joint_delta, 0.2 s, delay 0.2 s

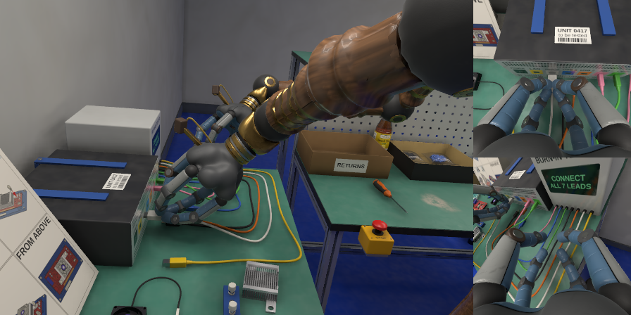R joints 98 43 -90 101 85 -57 109, 672 -433 60, 63 54 -56, -18 -59 -78, 36, tips 0 -28 179, 28 0 179, 0 27 179, -27 0 179. L joints 3 84 -117 90 -146 68 62, 770 -149 58, 70 -4 -71, 46 -74 50, 7, tips 0 13 178, 12 0 178, 1 -14 179, -14 1 178. Torso joints 343. Camera 745 492 454, -15 -91 -39, -99 13 8

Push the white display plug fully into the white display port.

R499500500499500500500500t500500500i500500500m500500500r500500500 L498496492497464504518493t500499499i497500499m499504498r504499498
